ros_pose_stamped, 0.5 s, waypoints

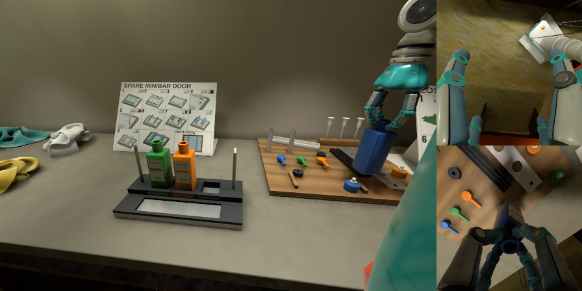R 135 -624 994, 1 0 -100, -60 80 -1, 18, tips 0 -13 123, 14 0 123, 0 19 123, -17 0 123. L 346 300 1225, 0 0 -100, 0 -100 0, 126, tips 0 73 123, 73 0 123, 0 -73 123, -73 0 123. Base. Head -46 23. Camera 140 -66 1105, 64 -66 -39, -72 -70 0
right_pose: {position: {x: 0.1349, y: -0.6239, z: 0.9936}, orientation: {x: -0.316, y: 0.949, z: -0.002, w: 0.003}}
right_gripper: {position: 0.0181}
right_thumb: {thumb_x: 0.0000, thumb_y: -0.0129, thumb_z: 0.1229}
right_index: {index_x: 0.0145, index_y: 0.0000, index_z: 0.1230}
right_middle: {middle_x: 0.0000, middle_y: 0.0186, middle_z: 0.1231}
right_ring: {ring_x: -0.0166, ring_y: 0.0000, ring_z: 0.1226}
left_pose: {position: {x: 0.3458, y: 0.2996, z: 1.2246}, orientation: {x: 1.000, y: 0.000, z: -0.001, w: 0.000}}
left_gripper: {position: 0.1261}
left_thumb: {thumb_x: 0.0000, thumb_y: 0.0727, thumb_z: 0.1231}
left_index: {index_x: 0.0728, index_y: 0.0000, index_z: 0.1231}
left_middle: {middle_x: 0.0000, middle_y: -0.0728, middle_z: 0.1231}
left_ring: {ring_x: -0.0728, ring_y: 0.0000, ring_z: 0.1231}
base: {forward: 0.0000, left: 0.0000, turn_left: 0.000}
head: {pan: -0.797, tilt: 0.404}

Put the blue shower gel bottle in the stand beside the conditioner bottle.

right_pose: {position: {x: 0.2069, y: -0.5414, z: 1.0449}, orientation: {x: -0.078, y: 0.997, z: -0.001, w: 0.002}}
right_gripper: {position: 0.0035}
right_thumb: {thumb_x: 0.0000, thumb_y: -0.0030, thumb_z: 0.1176}
right_index: {index_x: -0.0015, index_y: 0.0005, index_z: 0.1145}
right_middle: {middle_x: 0.0000, middle_y: 0.0015, middle_z: 0.1146}
right_ring: {ring_x: -0.0026, ring_y: 0.0005, ring_z: 0.1151}
left_pose: {position: {x: 0.3470, y: 0.2999, z: 1.2249}, orientation: {x: 1.000, y: 0.000, z: -0.002, w: 0.000}}
base: {forward: 0.0004, left: -0.0001, turn_left: 0.001}
head: {pan: -0.794, tilt: 0.403}
